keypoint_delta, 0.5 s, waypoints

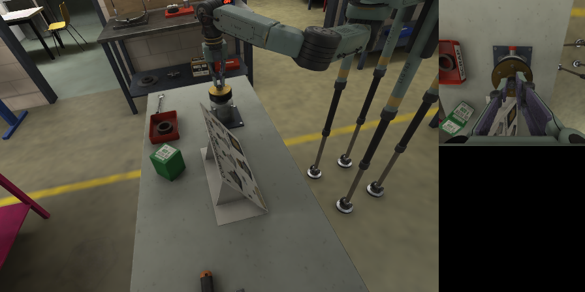R -54 449 836, -1 100 0, 98 1 19, 15. Base. Camera 638, -8 69 72, 99 11 0

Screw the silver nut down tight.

R504500498517500531485500470 B500500500
